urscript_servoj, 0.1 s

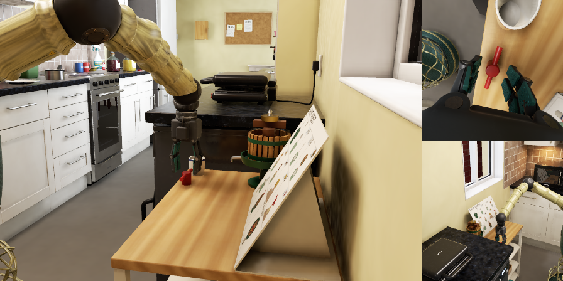R joints 117 7 62 94 -63 -67 0, 693 168 57, 0 -1 -100, 97 -26 0, 54. Torso joints 422. Camera 760 -982 400, 1 98 -22, 100 0 1
servoj([2.0350, 0.1165, 1.0777, 1.6362, -1.0949, -1.1621, -0.0082])
rq_move(132)
set_torso([0.422])

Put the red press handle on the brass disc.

servoj([2.0119, 0.1133, 1.0682, 1.6401, -1.1199, -1.1433, 0.0044])
